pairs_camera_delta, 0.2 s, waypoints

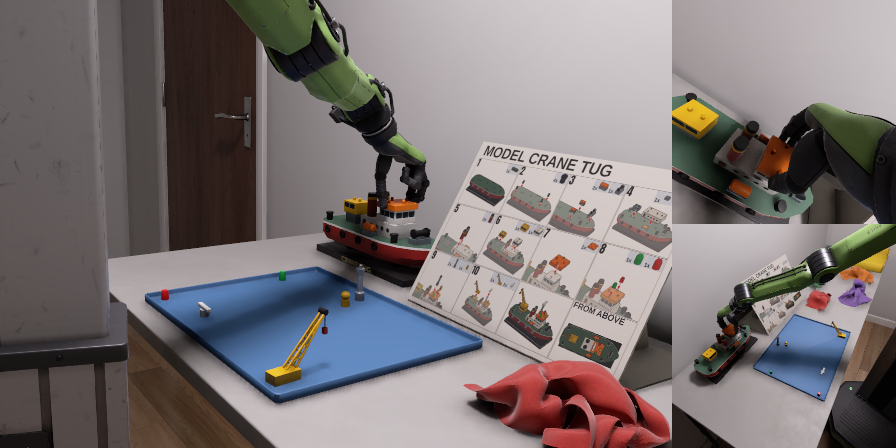R 118 -44 1407, -3 97 22, 84 -10 53, 49, tips 14 13 124, 24 77 125, 6 77 125, -10 43 56. Base. Camera 397, 2 -98 -22

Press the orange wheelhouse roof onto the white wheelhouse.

position x=+0 y=+0 z=-1 rotation rx=+0.1 ry=+0.0 rz=-0.1 grip=-15 thumb thumb_x=+5 thumb_y=+46 thumb_z=-15 index index_x=-2 index_y=-23 index_z=-6 middle middle_x=+0 middle_y=-21 middle_z=-7 ring ring_x=+0 ring_y=+0 ring_z=+0 | base forward=+0 left=+0 turn_left=+0.0
